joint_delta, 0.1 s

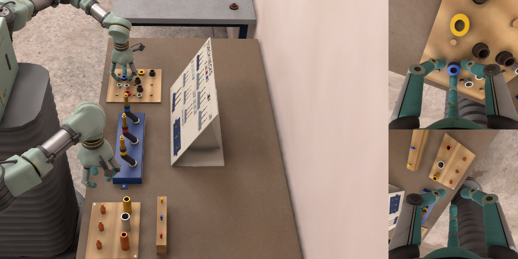R joints 112 63 -100 114 -116 117 11, 422 -337 259, 0 0 -100, -100 0 0, 34, tips 0 -26 147, 22 13 146, -22 13 146. L joints 70 66 -89 105 -129 89 -16, 430 391 23, 0 0 -100, 87 -50 0, 34, tips 0 25 146, 22 -13 147, -22 -13 147. Torso joints 335. Base. Camera 627 -1221 1375, 5 69 -72, 100 -3 3

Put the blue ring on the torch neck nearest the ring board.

Rt500500500i500500500m500501500 L500500500500501500500499t500499500i499501500m501501500 B500500500
